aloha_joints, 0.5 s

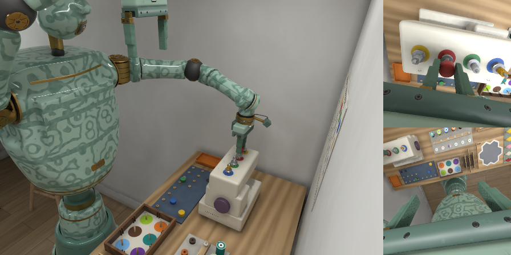R joints 149 -1 -104 57 -90 137 -173, 383 12 712, 6 0 -100, 0 -100 0, 110. L joints 92 50 -99 72 121 -95 48, 542 384 280, 1 -1 -100, -4 -100 1, 27. Torso joints 429. Base. Camera 801 -520 847, -42 78 -46, 87 50 4
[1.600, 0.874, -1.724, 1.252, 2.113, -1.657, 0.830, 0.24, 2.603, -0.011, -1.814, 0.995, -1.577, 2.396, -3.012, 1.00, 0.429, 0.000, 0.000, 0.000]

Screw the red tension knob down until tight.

[1.523, 0.879, -1.595, 1.260, 2.070, -1.733, -0.195, 0.15, 2.602, -0.007, -1.811, 1.002, -1.576, 2.392, -3.005, 1.00, 0.430, 0.000, 0.000, 0.000]
